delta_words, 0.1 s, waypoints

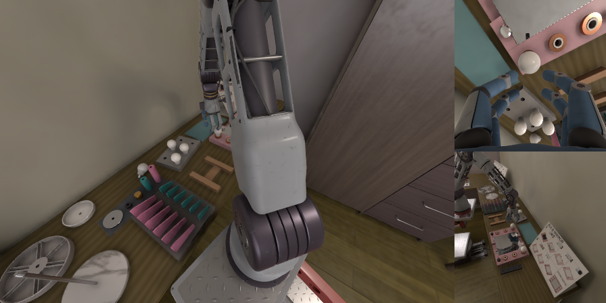R -76 459 626, -2 100 -4, 51 -3 -86, 39, tips 19 -27 147, 18 28 146, -18 28 147, -18 -28 147. Base. Camera 571, 0 72 70, 100 0 0

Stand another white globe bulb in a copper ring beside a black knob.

R left 81 up 9 near 44 tipnear 8 ccw 11 tipleft 4 close 1t500499500i500500500m500500500r500500500 B500500500
